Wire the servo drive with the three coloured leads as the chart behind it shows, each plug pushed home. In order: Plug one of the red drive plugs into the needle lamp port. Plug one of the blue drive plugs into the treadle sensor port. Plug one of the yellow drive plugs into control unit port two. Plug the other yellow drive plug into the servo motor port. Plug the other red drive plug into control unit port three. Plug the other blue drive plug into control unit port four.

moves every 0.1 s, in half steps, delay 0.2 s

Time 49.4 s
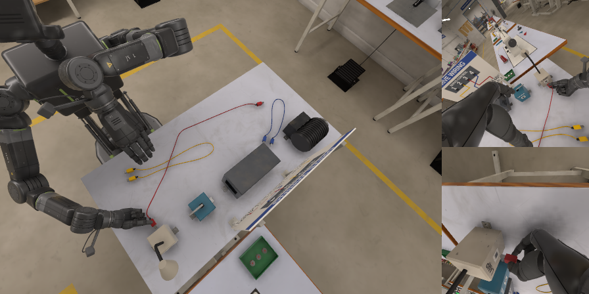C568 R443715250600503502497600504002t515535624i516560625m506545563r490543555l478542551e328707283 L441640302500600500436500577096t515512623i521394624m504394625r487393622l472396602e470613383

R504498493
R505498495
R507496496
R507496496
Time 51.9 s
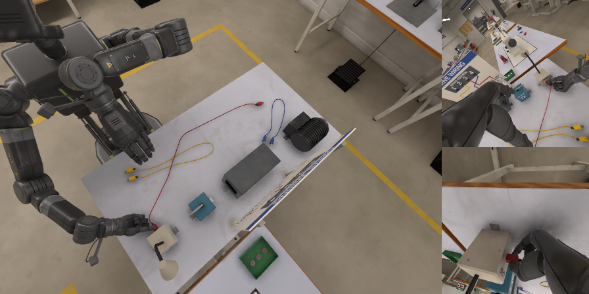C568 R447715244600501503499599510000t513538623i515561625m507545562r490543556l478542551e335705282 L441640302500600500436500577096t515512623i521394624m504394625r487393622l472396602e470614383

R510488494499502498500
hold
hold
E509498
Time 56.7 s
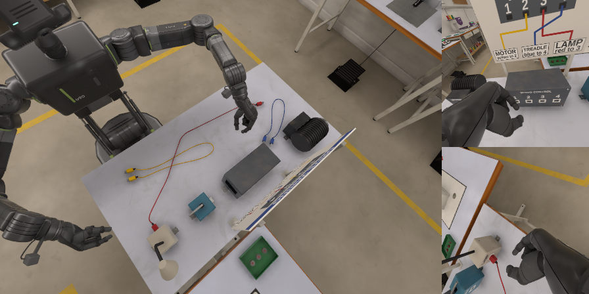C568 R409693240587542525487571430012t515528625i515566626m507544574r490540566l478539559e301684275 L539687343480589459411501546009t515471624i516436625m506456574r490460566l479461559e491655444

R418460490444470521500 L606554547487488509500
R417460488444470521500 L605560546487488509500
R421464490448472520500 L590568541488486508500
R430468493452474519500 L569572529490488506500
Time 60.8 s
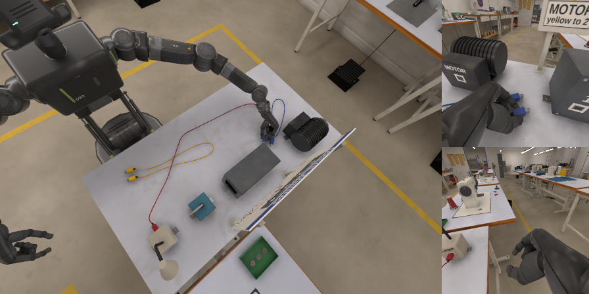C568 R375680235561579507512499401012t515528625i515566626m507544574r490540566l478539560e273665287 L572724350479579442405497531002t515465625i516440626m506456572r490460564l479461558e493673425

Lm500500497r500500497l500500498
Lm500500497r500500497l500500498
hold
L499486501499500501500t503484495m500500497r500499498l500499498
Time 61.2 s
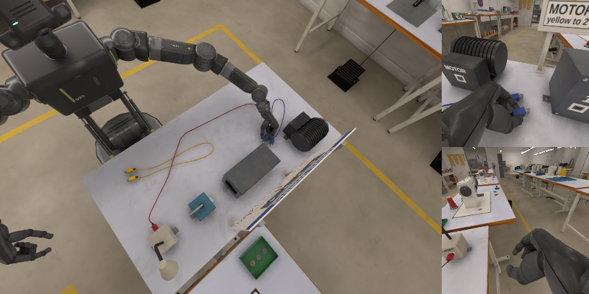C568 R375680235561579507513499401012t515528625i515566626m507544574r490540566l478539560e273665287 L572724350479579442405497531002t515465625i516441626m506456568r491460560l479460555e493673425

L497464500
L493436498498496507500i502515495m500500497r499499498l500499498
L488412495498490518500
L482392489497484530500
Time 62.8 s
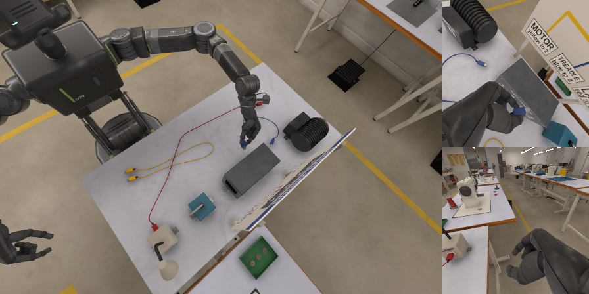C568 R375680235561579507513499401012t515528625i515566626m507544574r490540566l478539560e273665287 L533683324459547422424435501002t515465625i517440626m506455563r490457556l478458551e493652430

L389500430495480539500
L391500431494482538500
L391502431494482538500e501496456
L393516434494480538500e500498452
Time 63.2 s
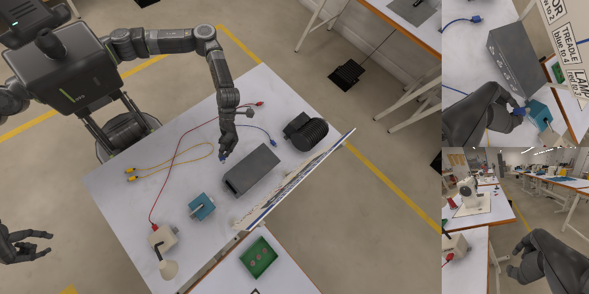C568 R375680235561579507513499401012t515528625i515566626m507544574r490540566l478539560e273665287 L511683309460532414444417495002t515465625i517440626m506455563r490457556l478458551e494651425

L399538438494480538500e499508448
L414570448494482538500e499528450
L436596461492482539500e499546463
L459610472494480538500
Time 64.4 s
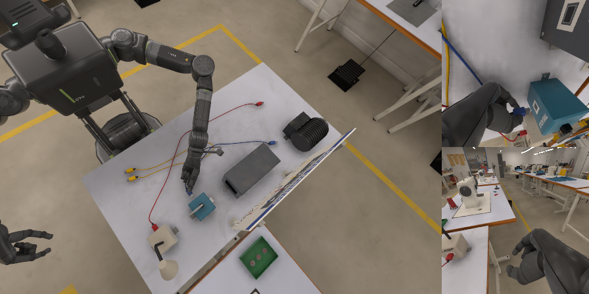C568 R375680234561579507512499401012t515528625i515566626m507544574r490540566l478539560e273665287 L481716282477503403503400496002t515465625i517440626m506455563r490457556l478458551e492669403

hold
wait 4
L501498501
hold
hold
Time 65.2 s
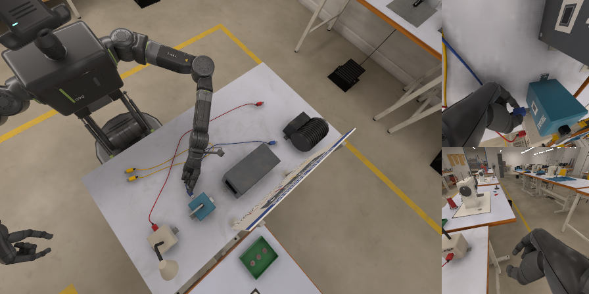C568 R375680234561579507512499401012t515528625i515566626m507544574r490540566l478539560e273665287 L482716282478503403503400496002t515465625i517440626m506455563r490457556l478458551e492670403

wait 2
L506498500499498501500
L510500499500496503500
L510500496
L507498496
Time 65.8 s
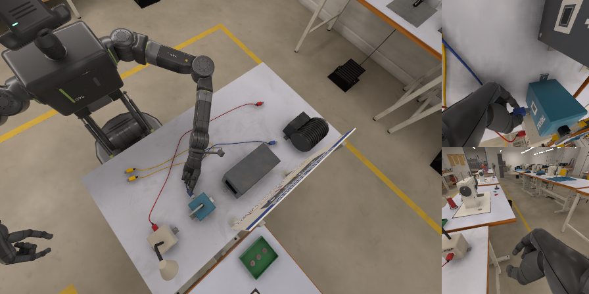C568 R375680234561579507513499401012t515528625i515566626m507544574r490540566l478539560e273665287 L482716281478503402504400496002t515465625i517440626m506455563r490457556l478458551e492670403

L506498495
L506496495
L506496495
L506494495500500503500
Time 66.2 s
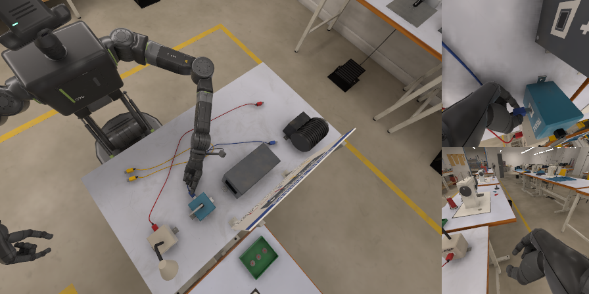C568 R375680234561579507513499401012t515528625i515566626m507544574r490540566l478539560e273665287 L484716280479503402505400496002t515465625i517440626m506455563r490457556l478458551e491671401

hold
hold
hold
L504496496t503476490i504526489m500500501r500500501l500500501
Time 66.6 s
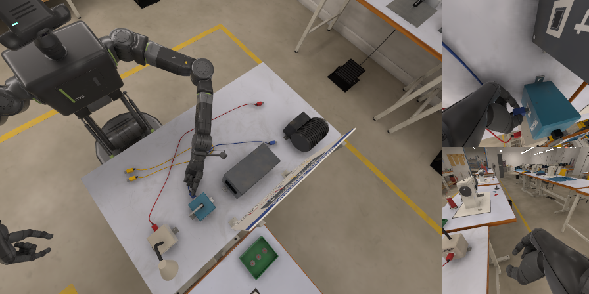C568 R375680234561579507513499401012t515528625i515566626m507544574r490540566l478539560e273665287 L485716279479503402506400496002t515464625i516440626m506455563r490457556l478458551e491671401

L507496493t504465483i506536481
L509496492t505464482i507536480
L507494493499498501500r500500499
L506494495i507537480m500500499
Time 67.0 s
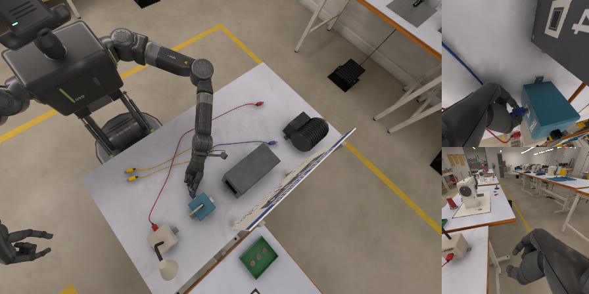C568 R375680235561579507513499401012t515528625i515566626m507544574r490540566l478539560e273665287 L486716278479503402506400496001t514463624i516440626m506455564r490457557l478458551e491672400

L506492495499498501500
L506492495
hold
L506492495497500500500
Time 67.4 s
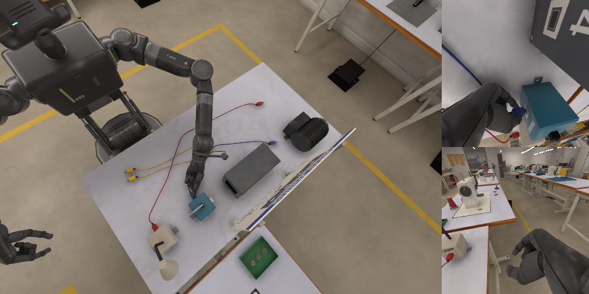C568 R375680235561579507513499401012t515528625i515566626m507544574r490540566l478539560e273665287 L486716278479503402507400495000t513463624i516440626m506455563r490457556l478458551e491672399

hold
hold
hold
L507490493499498501500
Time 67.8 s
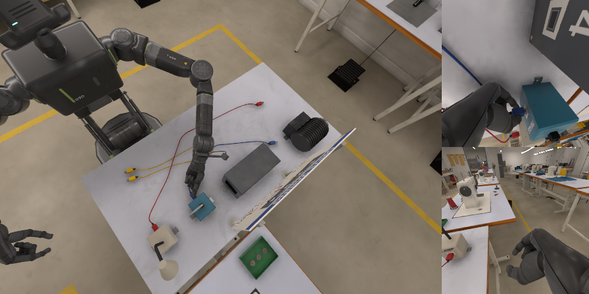C568 R375680235561579507513499401012t515528625i515566626m507544574r490540566l478539560e273666287 L486716278479503402508400495000t512463624i516440626m506455563r490457556l478458551e490673399

L508488491500498503500
L509486489500498503500
L511486488500498503500
L512486487497498503500
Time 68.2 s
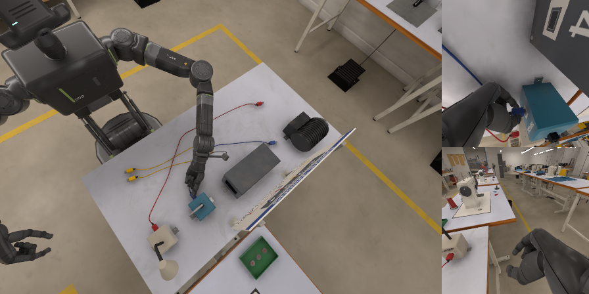C568 R375680235561579507513499401012t515528625i515566626m507544574r490540566l478539560e273666287 L486716278479504402510401494000t512462624i516439626m506455563r490457556l478458551e490673399

L511484485
L509486486496498501500
hold
hold
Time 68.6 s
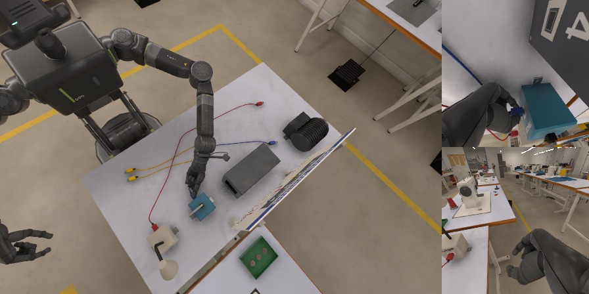C568 R375680235561579507513499401012t515528625i515566626m507544574r490540566l478539560e273666287 L487715277479504402512401493000t510461623i516438626m506455563r490457556l478458551e490673398

hold
L505486493
hold
L501488499497500497500
L499490501497500494500
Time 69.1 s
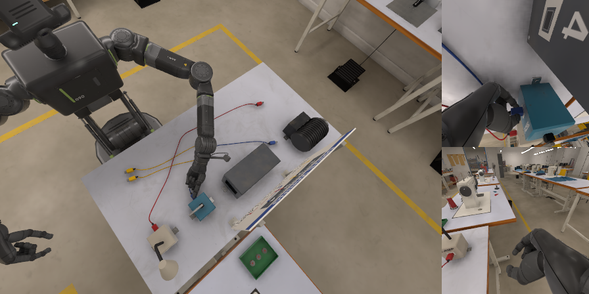C568 R375680234561579507513499401012t515528625i515566626m507544574r490540566l478539560e273666287 L487715276479504402512401494000t511461623i516438626m506455563r490457556l478458551e490673398

hold
L501488499499498499500
L505486493498498504500
L506486489
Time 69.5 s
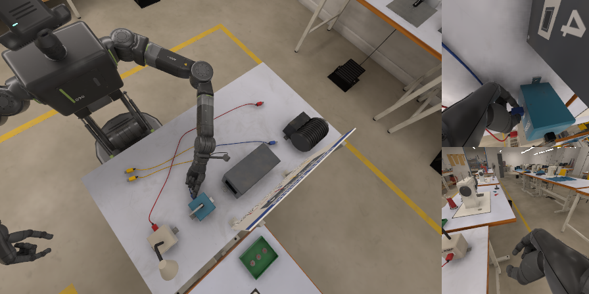C568 R375680234561579507512499401012t515528625i515566626m507544574r490540566l478539560e273665287 L487715277479504402510401493000t512461623i516438626m506455563r490457556l478458551e490672398

L509486489497500503500
L509484489
L509484489496498501500
L508484488496498501500
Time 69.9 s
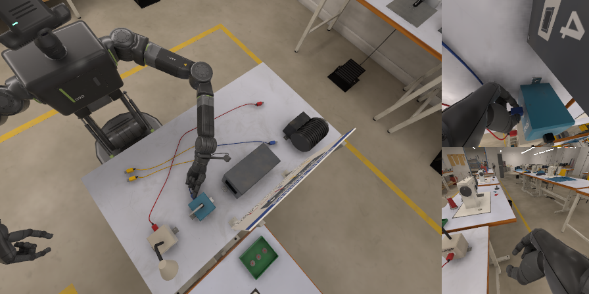C568 R375680235561579507513499401012t515528625i515566626m507544574r490540566l478539560e273665287 L487715276479505402513401492000t511460623i516438626m506455563r490457556l478458551e490673397

hold
hold
L505492493496498493500t506476489i505531486e500488497
L503496497494498487500t502492497i501511497e501488501
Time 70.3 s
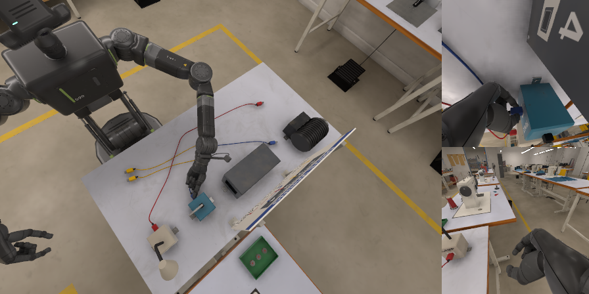C568 R375680235561579507513499401012t515528625i515566626m507544574r490540566l478539560e273666287 L487715276479505402514401492000t510460623i516437627m506455563r490457556l478458551e490673397

L501498499494500487500t500501500i500499500
L500500500495500491500t500501500i500499500
L499502501496500493500t500501500i500499500
L498502504t501501500i500498500
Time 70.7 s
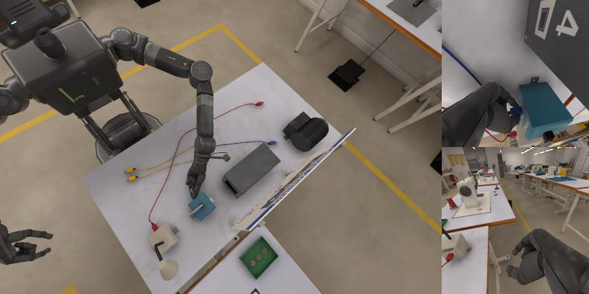C568 R375680234561579507512499401012t515528625i515566626m507544574r490540566l478539560e273665287 L487715276479503402507400495002t510462623i515435627m506455563r490457556l478458551e490672397

Lt501505500i499495499m500500502r500501502l500501501
L498500504t504509500i500497499r500503503
Lt505509500i500500499m500501507r500502506l500501503
Lt504505501m500501504l501502506
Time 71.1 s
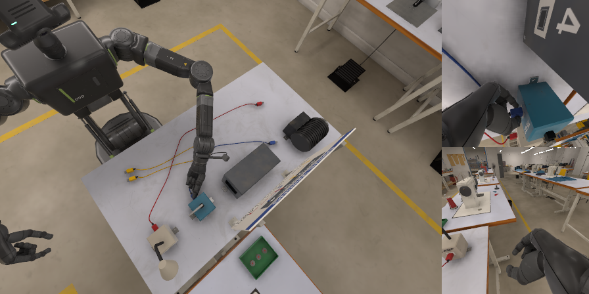C568 R375680234561579507512499401012t515528625i515566626m507544574r490540566l478539560e273665287 L487716276479503402505400496007t510466623i515433626m507455564r490458557l478459552e490672398

Lm500501507r500500504
Lm500500505r500500504l500500503
Lt500499500i500501500m500500505r500500505l500500502
L502496514r500500505
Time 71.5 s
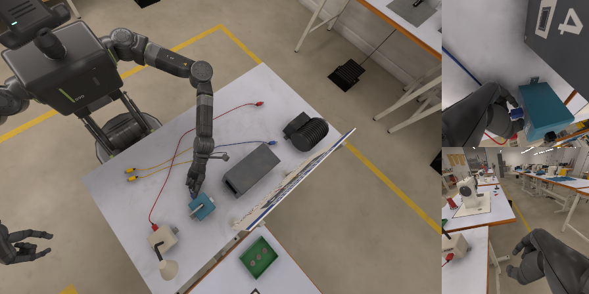C568 R375680234561579507513499401012t515528625i515566626m507544574r490540566l478539560e273665287 L487716276479503402505400496013t515473624i515433626m507457570r490460563l478461558e490672398

L505494536499500499500r499499505
L504482553497504494500r499499503l501500501
L495464558495514483500r500500499
L483448547492526470500
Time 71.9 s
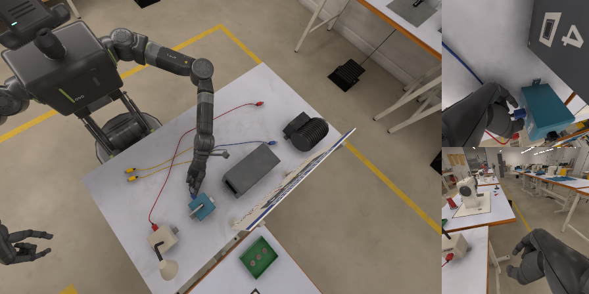C568 R375680234561579507513499401012t515528625i515566626m507544574r490540566l478539560e273665287 L488715281479503402504400496012t515472624i515434626m507456574r490460569l478461559e491671401

L470442529490536458500e508472530
L455446516487542453500r500500498e506474516
L443458511487544450500
L436472512487544450500r500500499
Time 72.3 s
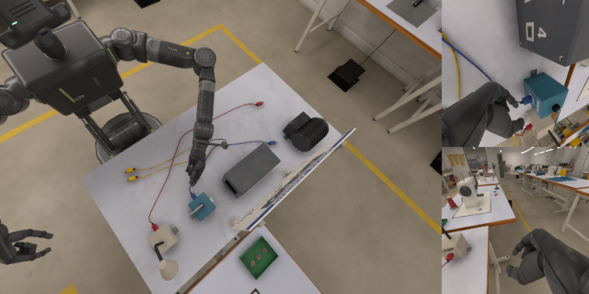C568 R375680235561579507512499401012t515528625i515566626m507544574r490540566l478539560e273665287 L481704289458505409477403506012t515472624i515434626m507456574r490460567l479461560e494665411

L431480513486544451500
L430486514484544450500
L427490514486544448500
L426492513486544448500
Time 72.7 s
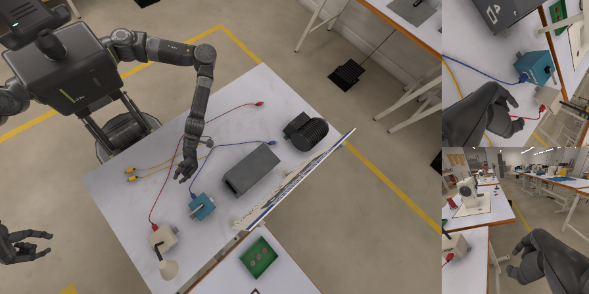C568 R375680234561579507513499401012t515528625i515566626m507544574r490540566l478539560e273666287 L469701292438514423452415523012t515472624i515434626m507456574r490460566l479461560e494664412

L426494513487544450500e498482483
L428494513487544450500e498480483
L426494513487544450500e497480479
L423498513487544450500e497484473
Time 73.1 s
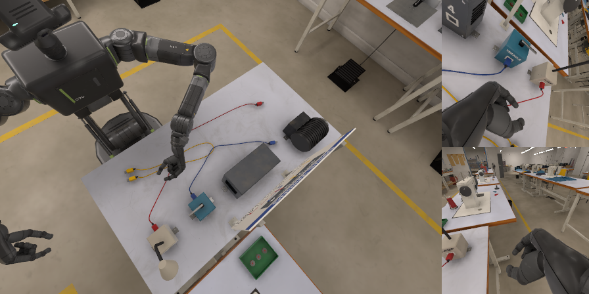C568 R375680234561579507513499401012t515528625i515566626m507544574r490540566l478539560e273665287 L452700295425536445436443551012t515472624i515434626m507456574r490460566l479461560e494660410

L426502513486542451500e496486471
L428514513486544451500
L433524512487544450500
L440536511487542453500
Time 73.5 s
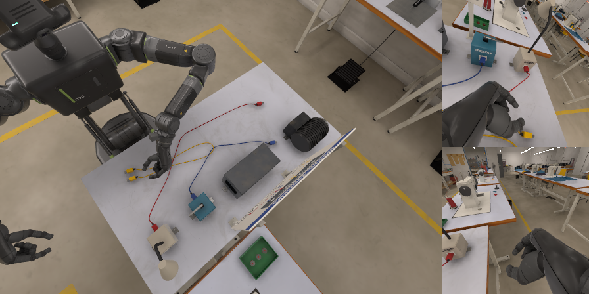C568 R375680234561579507512500401012t515528625i515566626m507544574r490540566l478539560e273666287 L438702298426556462438468572012t515472624i515434626m507456574r490460566l479461560e493658405

L452540506488538457500
L466540504492528467500
L476538500495516480500
L487528501498506491500e495516486
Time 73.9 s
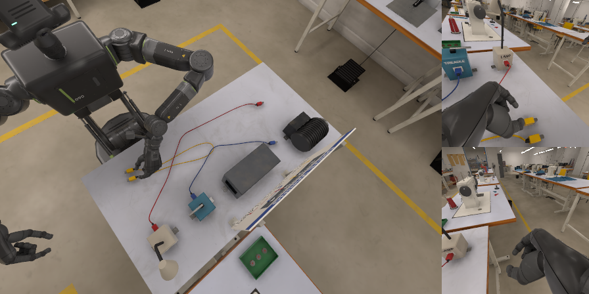C568 R375680234561579507512499401012t515528625i515566626m507544574r490540566l478539560e273665287 L427711299440577477457494590012t515472624i515434626m507456574r490460566l479461560e491658396

L494512503497502497500e496504490
Le499496496
L500498503
hold
